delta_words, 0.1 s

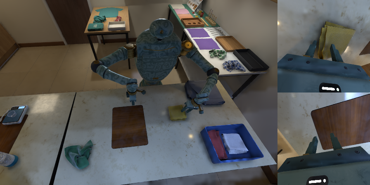R -51 831 555, 0 100 0, 10 0 -100, 43. L 391 940 526, -35 93 -3, -93 -36 -6, 45. Base. Camera 981, 0 79 61, 100 1 0

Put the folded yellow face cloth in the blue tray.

R right 0 L right 5 up 2 tipaway 1 tipright 5 B500500500
